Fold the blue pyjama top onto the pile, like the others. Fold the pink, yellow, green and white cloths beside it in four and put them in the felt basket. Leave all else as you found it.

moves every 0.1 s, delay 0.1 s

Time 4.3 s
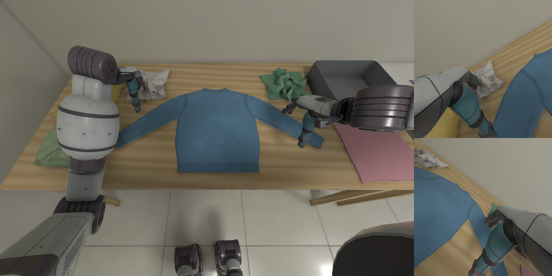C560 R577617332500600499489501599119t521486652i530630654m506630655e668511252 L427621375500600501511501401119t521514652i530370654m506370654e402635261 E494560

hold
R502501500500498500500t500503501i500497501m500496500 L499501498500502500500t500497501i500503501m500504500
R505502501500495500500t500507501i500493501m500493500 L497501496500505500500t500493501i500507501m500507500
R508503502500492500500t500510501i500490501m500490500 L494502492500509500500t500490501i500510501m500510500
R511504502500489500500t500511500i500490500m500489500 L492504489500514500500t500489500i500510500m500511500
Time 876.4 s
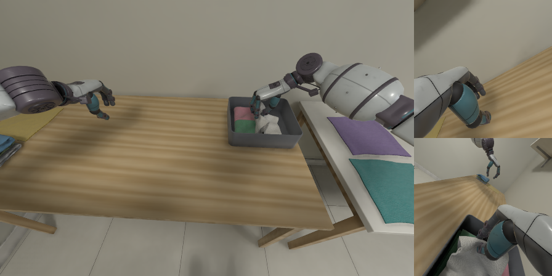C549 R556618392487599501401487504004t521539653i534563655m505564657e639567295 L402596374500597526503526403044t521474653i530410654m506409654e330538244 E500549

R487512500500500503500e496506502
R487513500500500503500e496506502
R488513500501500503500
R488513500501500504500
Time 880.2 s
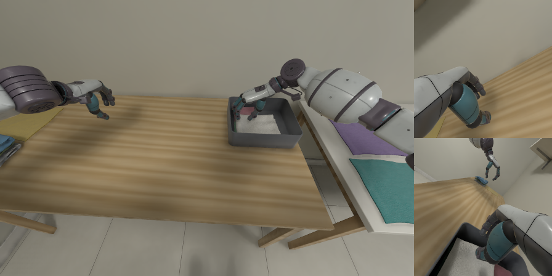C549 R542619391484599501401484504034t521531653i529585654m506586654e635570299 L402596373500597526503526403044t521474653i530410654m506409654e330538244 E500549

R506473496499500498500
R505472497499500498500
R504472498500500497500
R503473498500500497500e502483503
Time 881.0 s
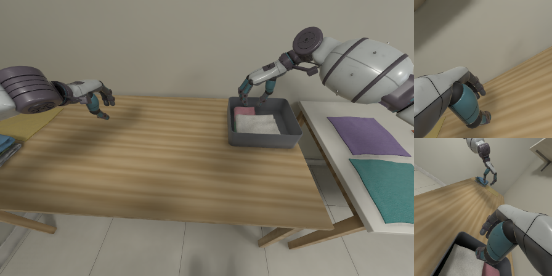C549 R546598389491600500401491504034t521531653i529585654m506586654e638559299 L402596374500597526503526403044t521474653i530410654m506409654e330538244 E500549

hold
hold
R502499500500502499500t500498500i500503500m500502500 L499500502499503501500
R504499500501504500500t500495500i500505500m500505500 L499500505498507501500
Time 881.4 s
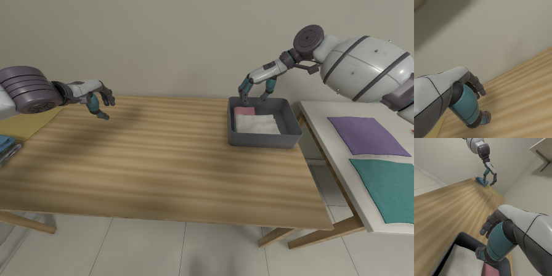C549 R546598389491600500401491504034t521531653i529585654m506586654e638559299 L402596374500597526503526403044t521474653i530410654m506409654e330538244 E500549

R507498501501507500500 L498500508498512501500
R508498501500510500500 L498501509497515502500
R509498501501511500500 L497501510497516502500
R509499501501511501500 L498501511497516502500
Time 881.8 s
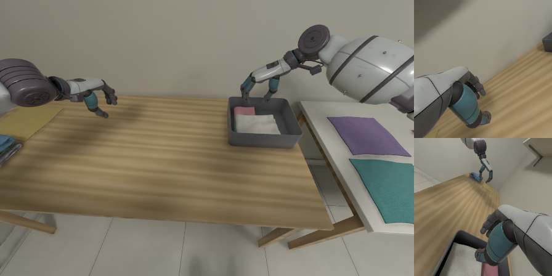C549 R549597389492600502402491516044t521526653i530590654m506591654e641558297 L401596377501598522484522404044t521474653i530410654m506409654e330538245 E500549

R508499502501511501500 L498501511497516502500
R508499502501511500500 L499501511497516502500
R508500501501510500500e510494489 L498501511496516502500
R507500501501510500500 L498502511496517502500
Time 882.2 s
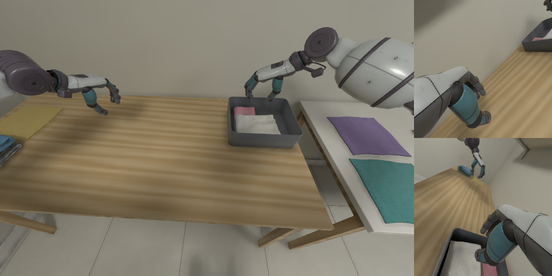C549 R552597390492600504406491532044t521526653i530590654m506591654e645557292 L401597381502599517461516409044t521474653i530410654m506409654e331537249 E500549

R506499502501511500500 L499502511497517502500e506495518
R506500501501511501500 L499503511497516502500
R506500501501511501500 L500502511497516502500
R505502501500511500500 L500504510497516502500
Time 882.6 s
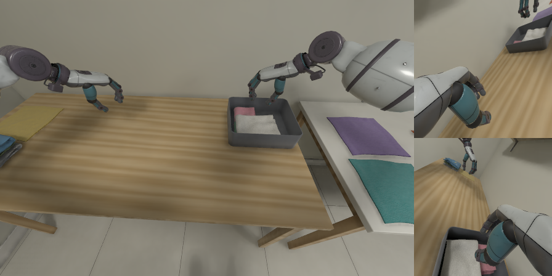C549 R555597391492599507412490546044t521526653i530590654m506591654e648555288 L400598386503599511440511421044t521474653i530410654m506409654e333536257 E500549

R505500502500511500500 L501503510498517501500
R505501502500511500500 L502504511498517501500
R504502502501511500500 L504506511498516501500
R504502502501512500500 L507506511498516502500
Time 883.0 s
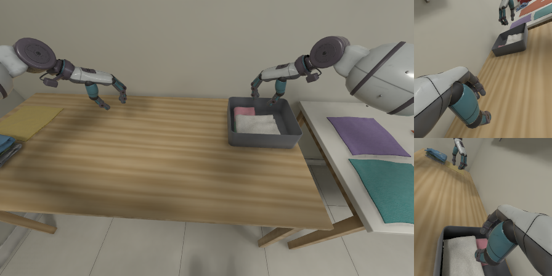C549 R557597392494599508421490560044t521526653i530590654m506591654e651554285 L401600390503600508422507438044t521474653i530410654m506409654e337538266 E500549

R504504501500512500500 L508508510498517502500e514501527
R504504502500511500500 L509508511498517501500
R503505502500511500500 L510508512498516501500
R503505502500511500500 L511510511497516502500
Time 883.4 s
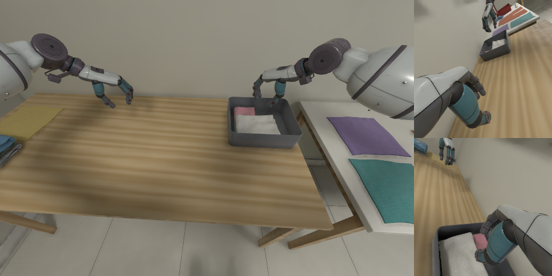C549 R559599393495599509433490573044t521526653i530590654m506591654e652554283 L404603395503600504409504459044t521474653i530410654m506409654e342539277 E500549

R503505502500512500500 L511510511497516502500
R502505503501511500500 L511510511498516502500
R501505502501509500500 L510508509499513502500
R501504501500506500500 L508506506499509501500
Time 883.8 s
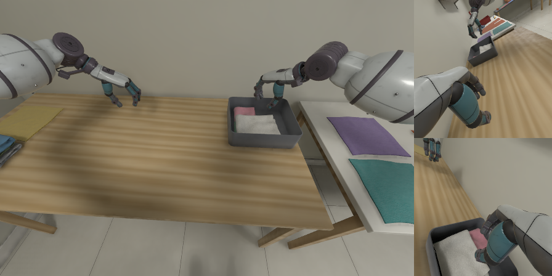C549 R560601394496599510446490583044t521526653i530590654m506591654e652554282 L409607399501600501402501481044t521474653i530410654m506409654e351542290 E500549

R500501500500503500500
hold
L500500500
hold
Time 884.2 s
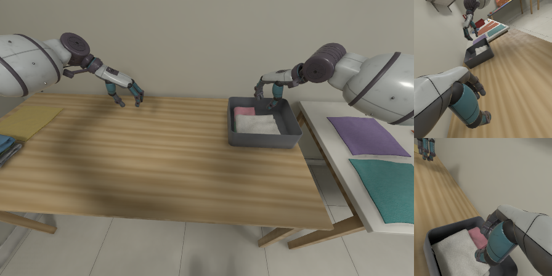C549 R560602394497599510449490586044t521526653i530590654m506591654e652555282 L410608400500600500401500487044t521474653i530410654m506409654e354543294 E500549

L500501500500501500500
L500500500e500496501
Re501497500
hold
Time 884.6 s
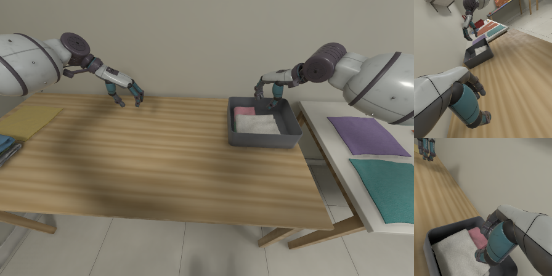C549 R560601394497599510449490586044t521526653i530590654m506591654e652554282 L410608400500600500401500488044t521474653i530410654m506409654e354542294 E500549

B500501500
B500503500
B500505500
B500507500
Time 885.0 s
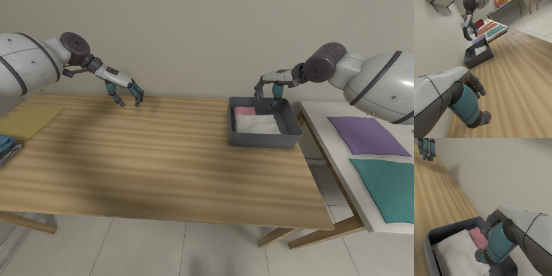C549 R560601394497599510449490586044t521526653i530590654m506591654e653554282 L410608400500600500401500488044t521474653i530410654m506409654e354542294 E500549

B500510500
B501513500
B501516500
B501518500
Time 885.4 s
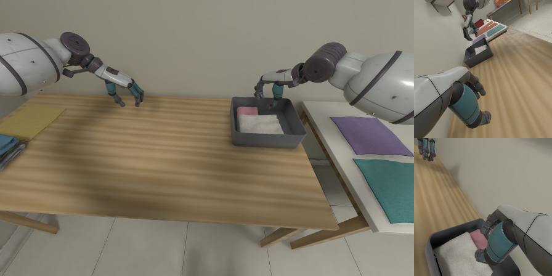C549 R560601394497599510449490586044t521526653i530590654m506591654e653554282 L410608400500600500401500488044t521474653i530410654m506409654e355542294 E500549

B500520500
B500523500
B501525500
B501527500
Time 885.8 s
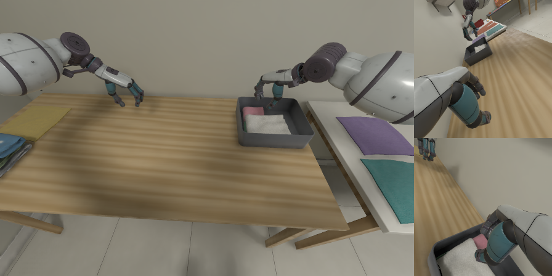C549 R560601394497599510449490586044t521526653i530590654m506591654e654554282 L410608400500600500401500488044t521474653i530410654m506409654e356542294 E500549

B501529500
B501531500
B501532500
B501534500
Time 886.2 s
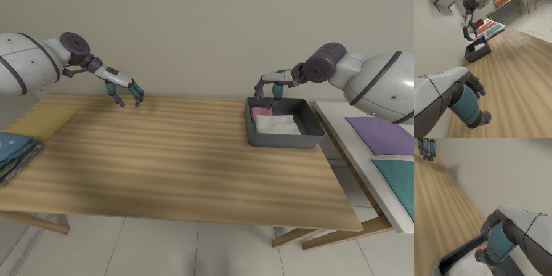C549 R560601394497599510449490586044t521526653i530590654m506591654e654554282 L410608400500600500401500488044t521474653i530410654m506409654e356542294 E500549

B501535500
B501537500
B501538500
B501539500
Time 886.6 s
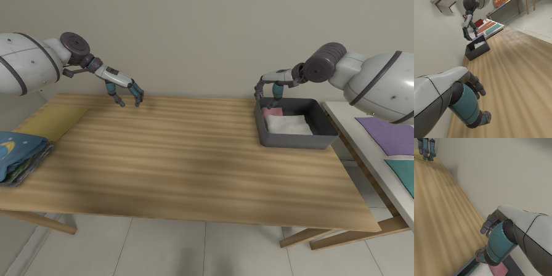C549 R560601394497599510449490586044t521526653i530590654m506591654e654553282 L410608400500600500401500488044t521474653i530410654m506409654e356542294 E500549

B501539500
B502540500
B502541500
B501541500
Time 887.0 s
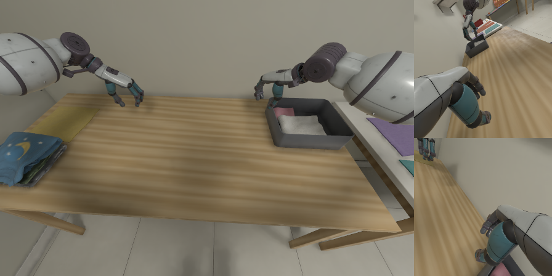C549 R560601394497599510449490586044t521526653i530590654m506591654e655554282 L410608400500600500401500488044t521474653i530410654m506409654e357542294 E500549

B501541499
B501540499
B501540500
B501540501
